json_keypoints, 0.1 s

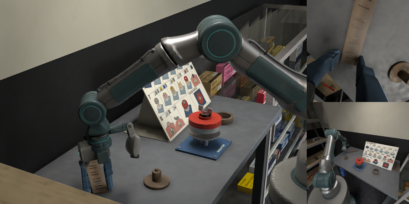R 463 458 17, -4 -9 -100, -47 -88 10, 48. Base. Camera -420 1112 719, 67 -64 -38, -70 -72 -1
{"arm": {"points": [467.6, 468.5, 136.1, 478.4, 487.5, 13.3, 446.7, 428.0, 20.0]}, "base": [0.0, 0.0, 0.000]}

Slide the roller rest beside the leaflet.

{"arm": {"points": [467.9, 467.3, 136.6, 478.7, 486.4, 13.8, 446.9, 426.9, 20.5]}}
